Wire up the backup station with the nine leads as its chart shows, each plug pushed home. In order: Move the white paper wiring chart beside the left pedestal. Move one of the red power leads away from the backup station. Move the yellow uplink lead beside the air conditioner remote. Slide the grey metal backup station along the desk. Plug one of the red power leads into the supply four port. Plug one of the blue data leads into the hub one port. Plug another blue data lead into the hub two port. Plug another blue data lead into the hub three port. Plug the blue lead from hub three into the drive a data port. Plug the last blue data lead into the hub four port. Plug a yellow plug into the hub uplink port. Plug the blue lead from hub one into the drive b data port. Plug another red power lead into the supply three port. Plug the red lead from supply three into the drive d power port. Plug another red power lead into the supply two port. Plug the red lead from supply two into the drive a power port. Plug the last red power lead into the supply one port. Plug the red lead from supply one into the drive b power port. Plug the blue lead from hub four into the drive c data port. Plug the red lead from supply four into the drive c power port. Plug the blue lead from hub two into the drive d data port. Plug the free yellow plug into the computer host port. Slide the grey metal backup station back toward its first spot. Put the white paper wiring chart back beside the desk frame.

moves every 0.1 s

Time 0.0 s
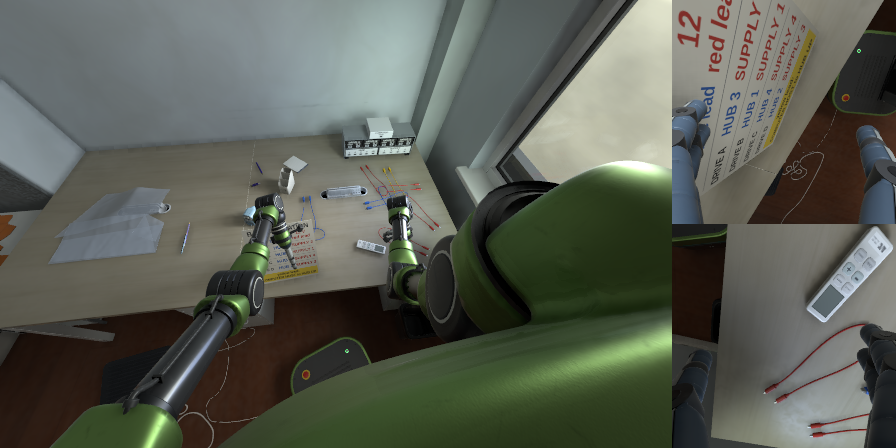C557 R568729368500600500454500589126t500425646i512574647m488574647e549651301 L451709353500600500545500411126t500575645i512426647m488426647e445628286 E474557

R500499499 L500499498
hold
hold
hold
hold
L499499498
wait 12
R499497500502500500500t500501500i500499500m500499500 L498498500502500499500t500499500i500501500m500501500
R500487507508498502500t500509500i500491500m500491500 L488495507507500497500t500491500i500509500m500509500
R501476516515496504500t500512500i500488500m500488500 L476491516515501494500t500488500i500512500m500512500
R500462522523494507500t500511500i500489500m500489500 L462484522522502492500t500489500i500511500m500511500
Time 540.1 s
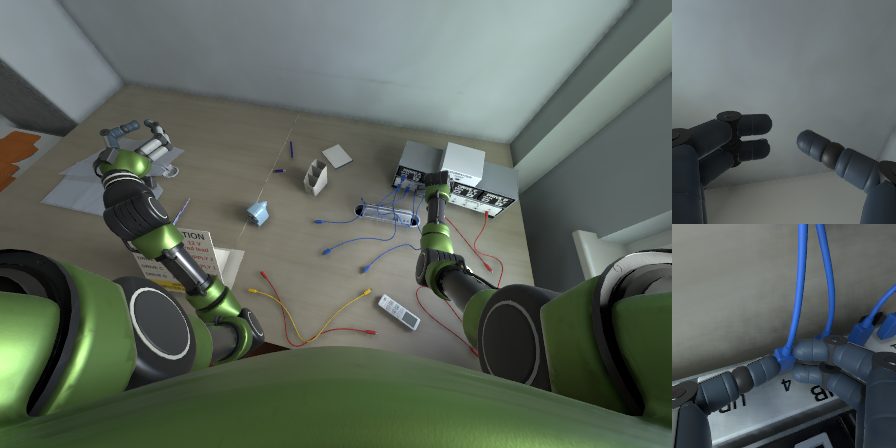C562 R599708399490586551408473527008t500489626i512515629m488513631e568643293 L391586361508487599401489507020t500519629i512482630m488482630e441655254 E500562

R501500500500500500500
hold
hold
hold
hold
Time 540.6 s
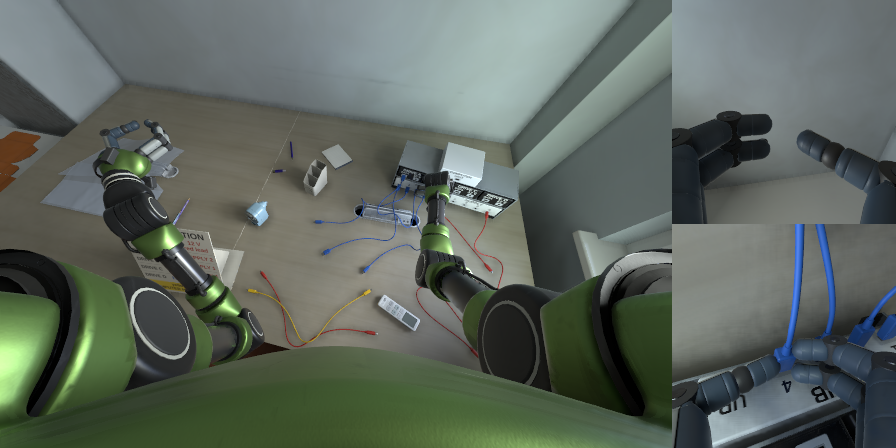C562 R599709398490586551408473527008t500489627i512515629m488513631e568643292 L391586360508487599401489507020t500519629i512482630m488482630e441655253 E500562

R502500503
R503500505
R503499506
R504499508
R504499509
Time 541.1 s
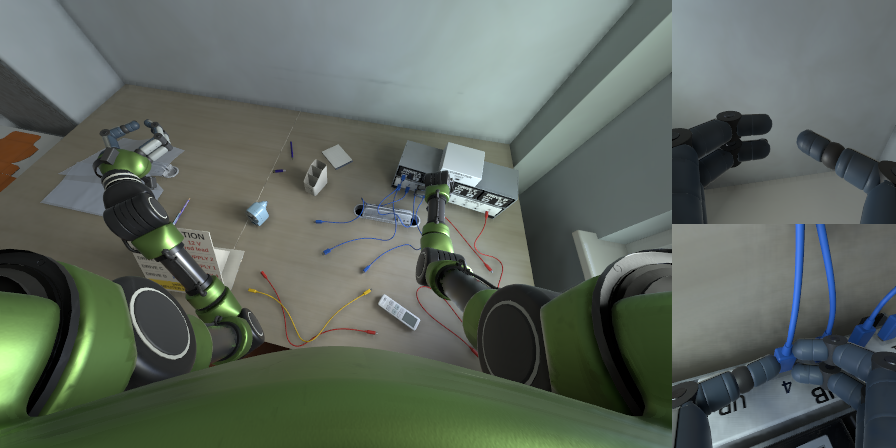C562 R599709399490586550408473528008t500489626i512515629m488513631e568643294 L391586361508487599401489507020t500519629i512482630m488482630e441655254 E500562

R505499510
R505499510
hold
hold
hold
R502498504
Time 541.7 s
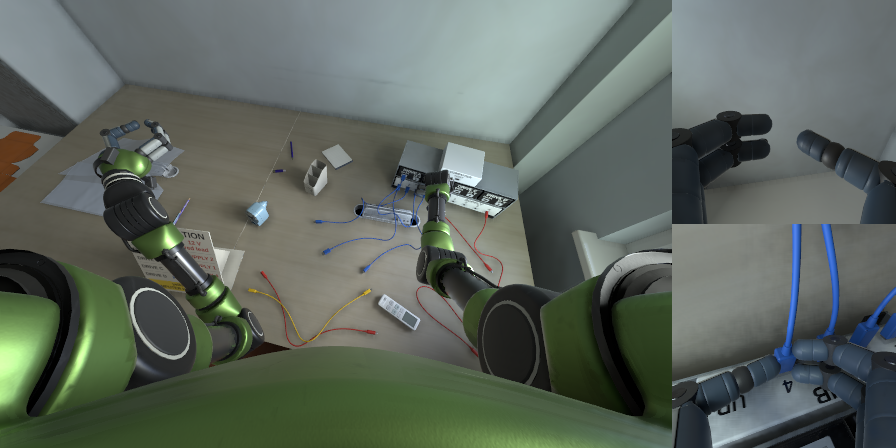C562 R600709400490586550408473527008t500489626i512515629m488513631e569642295 L391586361508487599401489507020t500519629i512482630m488482630e441655254 E500562

R501498502
R500498499
R499498497
hold
hold
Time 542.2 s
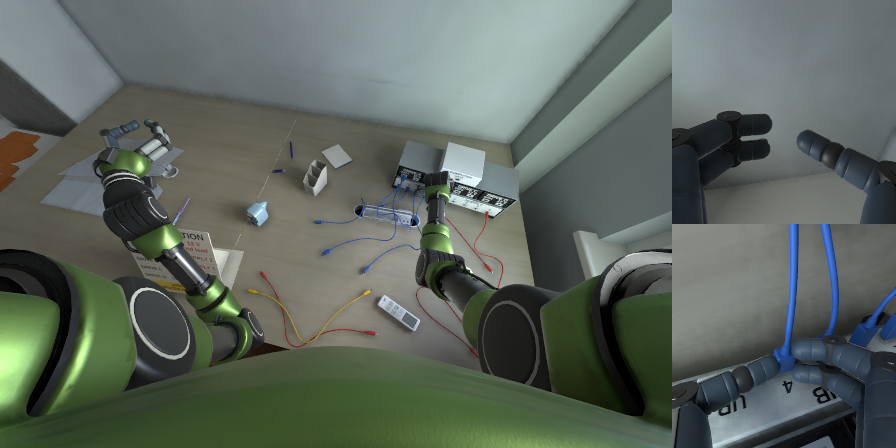C562 R599709398490586551408473527008t500489627i512514629m488513631e568643292 L391586360508487599401489507020t500519629i512482630m488482630e440655253 E500562

hold
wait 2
R500498498
R499497497
hold
Rt500512492
